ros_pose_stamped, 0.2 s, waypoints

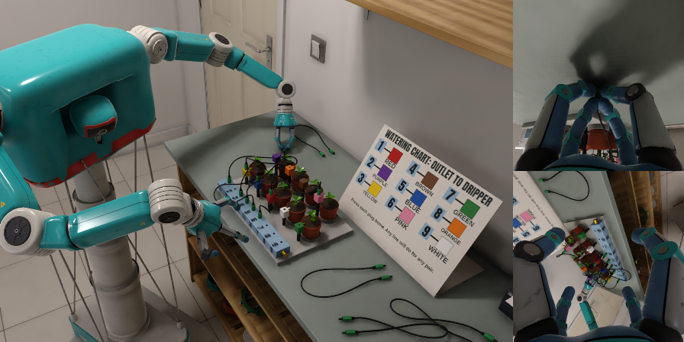R 564 -38 247, 13 63 -76, -99 6 -12, 100, tips 0 -57 124, 57 0 123, 0 57 123, -57 0 123. L 306 626 19, 27 -39 -88, 23 91 -34, 6, tips 0 13 122, 13 0 122, 0 -7 119, -7 0 119. Base. Camera 1094 -652 1003, -47 66 -59, 81 58 0
right_pose: {position: {x: 0.5642, y: -0.0377, z: 0.2470}, orientation: {x: -0.658, y: 0.670, z: 0.192, w: 0.287}}
right_gripper: {position: 0.1001}
right_thumb: {thumb_x: 0.0000, thumb_y: -0.0570, thumb_z: 0.1235}
right_index: {index_x: 0.0566, index_y: 0.0000, index_z: 0.1234}
right_middle: {middle_x: 0.0000, middle_y: 0.0566, middle_z: 0.1234}
right_ring: {ring_x: -0.0566, ring_y: 0.0000, ring_z: 0.1234}
left_pose: {position: {x: 0.3061, y: 0.6263, z: 0.0193}, orientation: {x: 0.087, y: 0.965, z: -0.189, w: 0.157}}
left_gripper: {position: 0.0065}
left_thumb: {thumb_x: 0.0000, thumb_y: 0.0126, thumb_z: 0.1218}
left_index: {index_x: 0.0133, index_y: 0.0000, index_z: 0.1222}
left_middle: {middle_x: 0.0000, middle_y: -0.0073, middle_z: 0.1187}
left_ring: {ring_x: -0.0068, ring_y: 0.0000, ring_z: 0.1190}
base: {forward: 0.0000, left: 0.0000, turn_left: 0.000}

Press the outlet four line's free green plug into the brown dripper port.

right_gripper: {position: 0.1007}
right_thumb: {thumb_x: 0.0000, thumb_y: -0.0571, thumb_z: 0.1235}
right_index: {index_x: 0.0569, index_y: 0.0000, index_z: 0.1234}
right_middle: {middle_x: 0.0000, middle_y: 0.0569, middle_z: 0.1234}
right_ring: {ring_x: -0.0569, ring_y: 0.0000, ring_z: 0.1234}
left_pose: {position: {x: 0.3064, y: 0.6264, z: 0.0212}, orientation: {x: 0.085, y: 0.966, z: -0.188, w: 0.158}}
left_gripper: {position: 0.0121}
left_thumb: {thumb_x: 0.0000, thumb_y: 0.0161, thumb_z: 0.1217}
left_index: {index_x: 0.0143, index_y: 0.0000, index_z: 0.1207}
left_middle: {middle_x: 0.0000, middle_y: -0.0153, middle_z: 0.1212}
left_ring: {ring_x: -0.0148, ring_y: 0.0000, ring_z: 0.1215}
base: {forward: 0.0001, left: 0.0000, turn_left: 0.000}
